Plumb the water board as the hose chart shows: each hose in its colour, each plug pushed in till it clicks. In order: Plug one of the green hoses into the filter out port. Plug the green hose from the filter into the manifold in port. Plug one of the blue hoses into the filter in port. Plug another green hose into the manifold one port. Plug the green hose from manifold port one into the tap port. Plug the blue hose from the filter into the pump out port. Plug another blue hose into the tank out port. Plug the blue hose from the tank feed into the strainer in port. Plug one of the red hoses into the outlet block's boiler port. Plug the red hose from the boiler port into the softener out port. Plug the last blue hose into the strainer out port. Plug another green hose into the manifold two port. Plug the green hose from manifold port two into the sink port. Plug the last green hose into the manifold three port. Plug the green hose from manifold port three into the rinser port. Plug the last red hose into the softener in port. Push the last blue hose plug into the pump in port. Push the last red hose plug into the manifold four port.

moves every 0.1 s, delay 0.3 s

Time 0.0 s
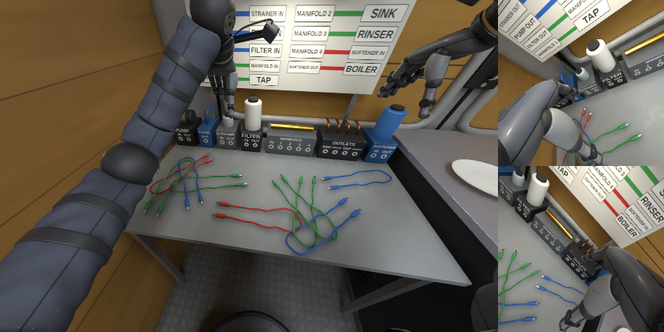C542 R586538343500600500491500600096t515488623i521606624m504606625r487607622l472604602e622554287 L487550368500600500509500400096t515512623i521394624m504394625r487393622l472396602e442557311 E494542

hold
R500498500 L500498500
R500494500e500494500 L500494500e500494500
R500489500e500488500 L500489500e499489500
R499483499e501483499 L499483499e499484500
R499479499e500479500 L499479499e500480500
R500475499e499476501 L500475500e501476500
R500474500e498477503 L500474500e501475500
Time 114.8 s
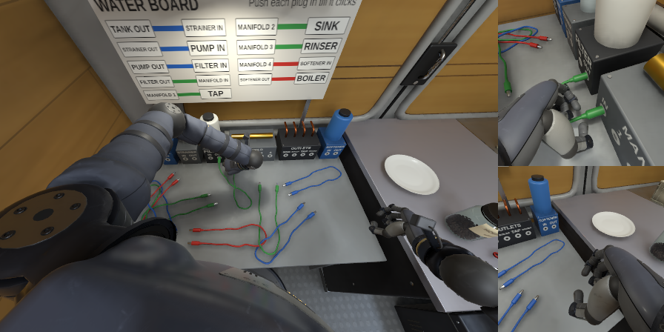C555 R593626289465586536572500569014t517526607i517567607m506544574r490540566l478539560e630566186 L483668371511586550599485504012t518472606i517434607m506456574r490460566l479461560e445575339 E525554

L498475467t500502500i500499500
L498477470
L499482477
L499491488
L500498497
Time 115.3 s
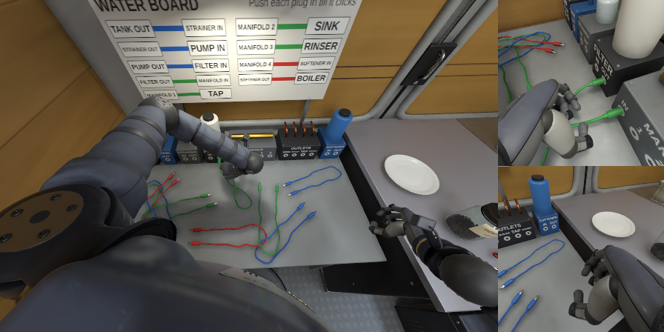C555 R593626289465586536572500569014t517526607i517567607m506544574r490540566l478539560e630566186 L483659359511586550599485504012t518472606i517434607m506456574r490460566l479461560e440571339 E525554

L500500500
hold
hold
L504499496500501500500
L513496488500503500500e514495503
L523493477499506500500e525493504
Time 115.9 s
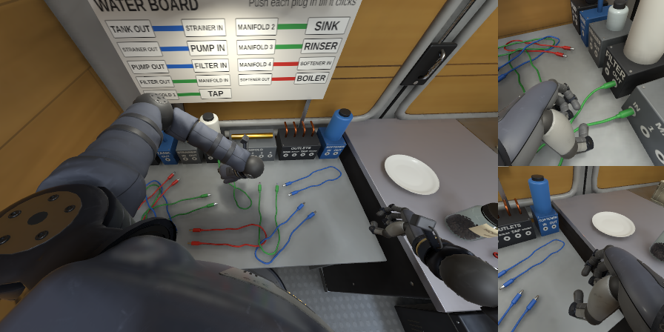C555 R593626289465587536572500569014t517526607i517567607m506544574r490540566l478539560e630566186 L482654353511586550599485504014t518474606i517433607m506456575r490460566l479461560e439569339 E525554

L530489466498510500500e533490504
L532486457498512501500e542487503
L528483453499514502500e549483500
L520481452501515504500e551481497
L510481455502515505500e552480492
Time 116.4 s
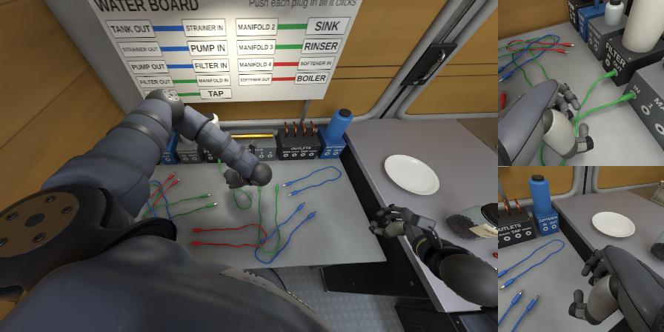C555 R593626289465587536572500569014t517526607i517567607m506544574r490540566l478539560e630566186 L492651343516586548599485494014t518474606i517433607m506456575r490460566l479461560e449566341 E525554

L503482461502514506500e546481490
L497483470503512506500e539482489
L494487479503509505500e531486489
L494491487502506504500e521491490
L497495494501503502500
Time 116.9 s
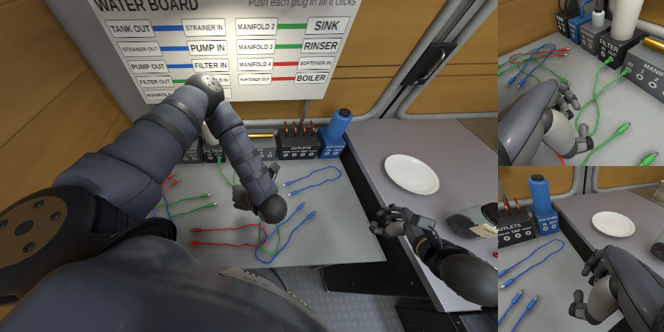C555 R593626289465586536572500569014t517526607i517567607m506544574r490540566l478539560e630566186 L501641318522587544594493467014t518474606i517433607m506456575r490460566l479461560e476556338 E525554

hold
hold
L500500500
B500500503
B500500510
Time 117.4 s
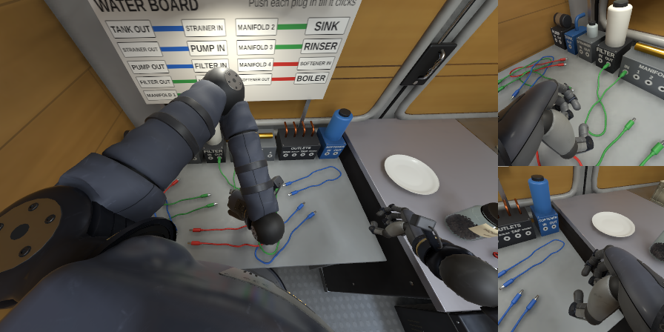C555 R593626289465586536572500569014t517526607i517567607m506544574r490540566l478539560e630566186 L499637311522587545590500457014t518474606i517433607m506456575r490460566l479461560e486552334 E525554

B500500520
B500500529
B500500538
R499500501 B500500546
L499500500 B500500552
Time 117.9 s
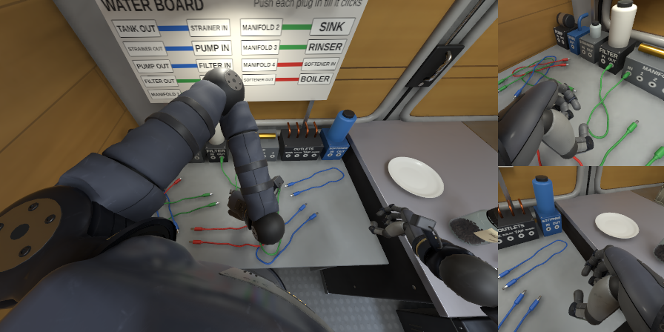C555 R593626289465586536572500569014t517526607i517567607m506544574r490540566l478539560e630566188 L499637311521587545591500458014t518474606i517433607m506456575r490460566l479461560e484552334 E525554

B500500558
L499500500 B500500564
R499499501 B500500570
B500500574
B500500577
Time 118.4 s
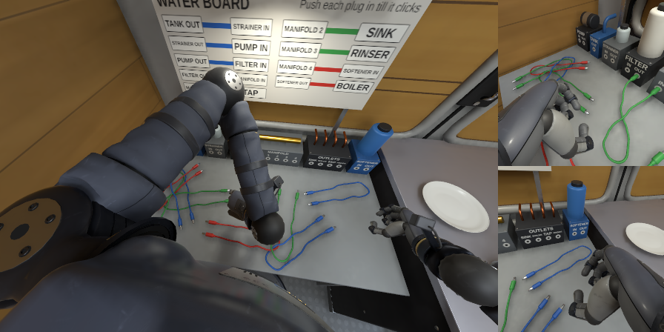C555 R593627289465586536572500569014t517526607i517567607m506544574r490540566l478539560e630566186 L498637311521587545591500458014t518474606i517433607m506456575r490460566l479461560e486552334 E525554

R499500500 L499500500 B500500578
B500500580
B500500580
B500500579
B500500577
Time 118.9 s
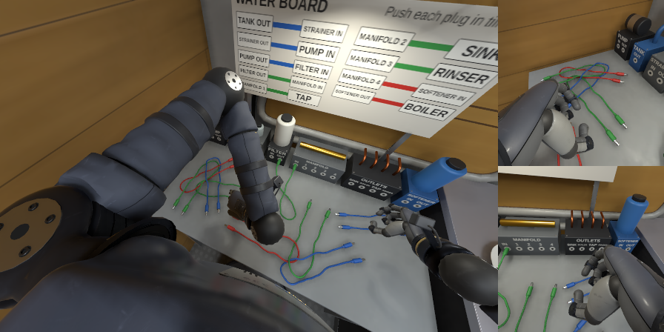C555 R593626289465586536572500569014t517526607i517567607m506544574r490540566l478539560e630566186 L498637311521587545591500458014t518474606i517433607m506456575r490460566l479461560e486552334 E525554

B500500574
B500500570
B500500565
B500500560
B500500553
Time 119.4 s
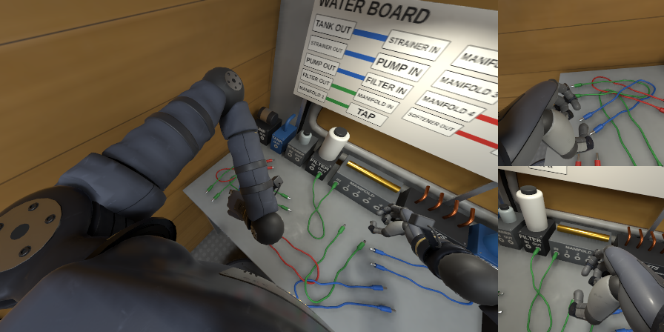C555 R593626289465587536572500569014t517526607i517567607m506544574r490540566l478539560e630566186 L498637311522587545591499458014t518474606i517433607m506456575r490460566l479461560e486552334 E525554

B500500546
R501500499 B500500538
B500500530
L501500500 B500500521
R500500499 B500500512
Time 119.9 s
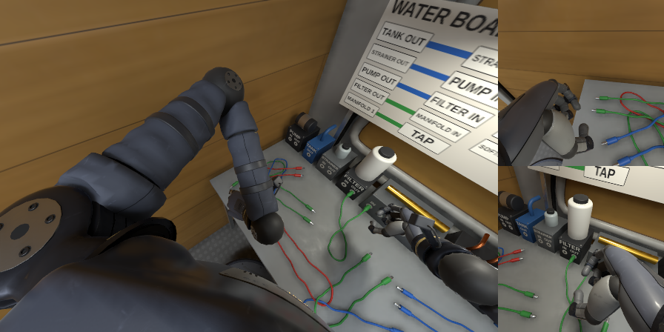C555 R593626289465587536572500569014t517526607i517567607m506544574r490540566l478539560e630566186 L498637311522587545591499458014t518474606i517433607m506456575r490460566l479461560e486552334 E525554

hold
L501499499
hold
R500500499 L500500500
hold
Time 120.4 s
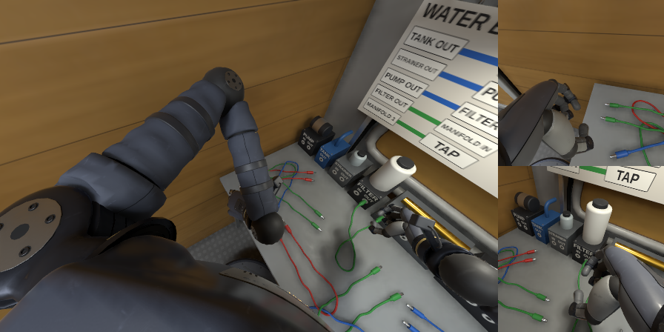C555 R593626289465587536572500569014t517526607i517567607m506544574r490540566l478539560e630566186 L499637311522587545591499458014t518474606i517433607m506456575r490460566l479461560e486552334 E525554

hold
hold
E490500
E465500
E432500
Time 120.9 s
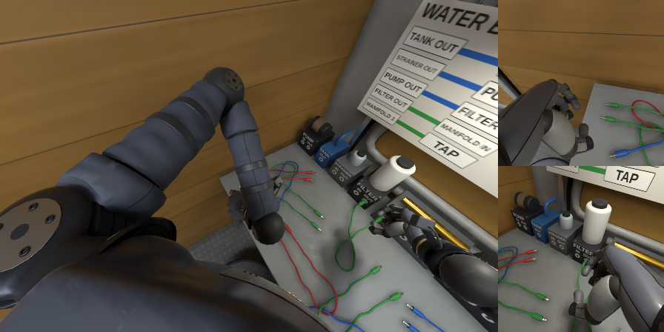C555 R593627289465587536572500569014t517526607i517567607m506544574r490540566l478539560e630566186 L499637311522587545591500458014t518474606i517433607m506456575r490460566l479461560e486552334 E525554

E400500
E376500
E365500
E368500
E385500
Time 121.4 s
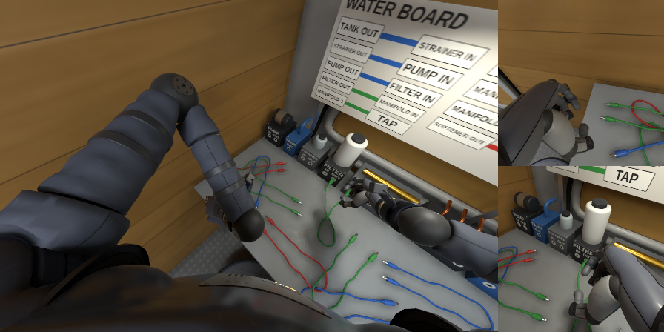C555 R565627320454587521541500591014t517526607i517567607m506544574r490540566l478539560e638566238 L469637305503587550600500495014t518474606i517433607m506456575r490460566l479461560e448552321 E503554

E414500
E450500
hold
hold
hold
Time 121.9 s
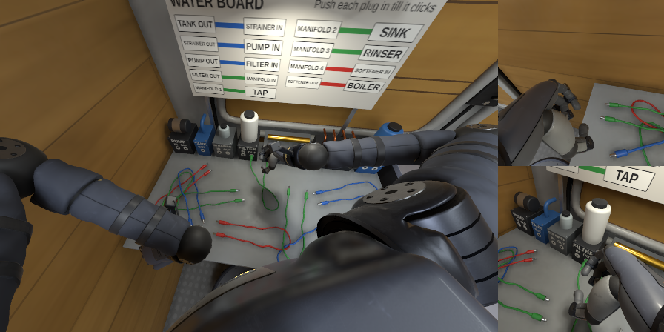C555 R506627341450586492485500599014t517526607i517567607m506544574r490540566l478539560e611566312 L433637276475587543587500550014t518474606i517433607m506456575r490460566l479461560e407552279 E470554

hold
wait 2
R490505495500492500500
R478510490500484500500
R469514487500478500500
R463516485500474500500
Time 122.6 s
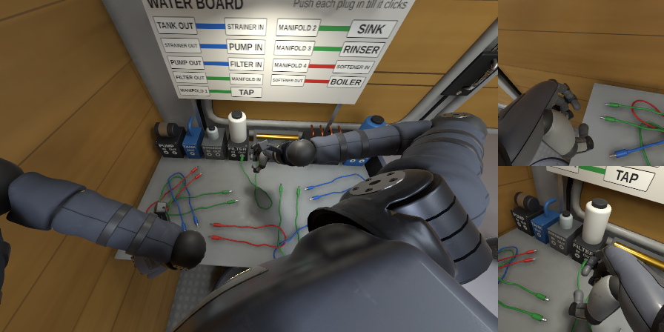C555 R502627341451587490480500598014t517526607i517567607m506544574r490540566l478539560e609567315 L432637274474587543585500552014t518474606i517433607m506456575r490460566l479461560e406552276 E468554

R459518483500471500500
R457518482500470500500
R457518481500470500500
R457519481501470500500e454514525
R457519481501470500500
